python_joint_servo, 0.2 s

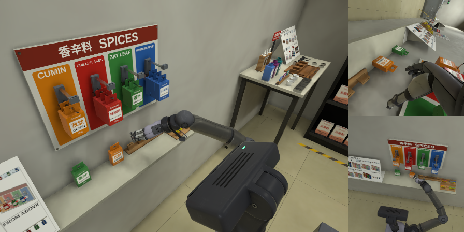R joints 118 63 93 103 -78 -50 -60, 555 -141 954, 83 -6 -55, 7 100 0, 80, tips 13 -7 104, 18 86 105, 3 86 106, -11 87 102. Torso joints 491. Base. Camera 32 271 1522, 53 -61 -58, -73 -68 4
arm.servo_j([2.066, 1.098, 1.614, 1.805, -1.357, -0.877, -1.048])
arm.gripper.move(0.080)
arm.move_thumb(0.013, -0.007, 0.104)
arm.move_index(0.018, 0.086, 0.105)
arm.move_middle(0.003, 0.086, 0.106)
arm.move_ring(-0.011, 0.087, 0.102)
torso.move(0.491)
base.move(0.000, 0.000, 0.000)

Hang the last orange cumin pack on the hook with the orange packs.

arm.servo_j([1.992, 1.015, 1.524, 1.884, -1.557, -0.714, -0.864])
arm.move_thumb(0.013, -0.007, 0.105)
arm.move_ring(-0.010, 0.086, 0.102)
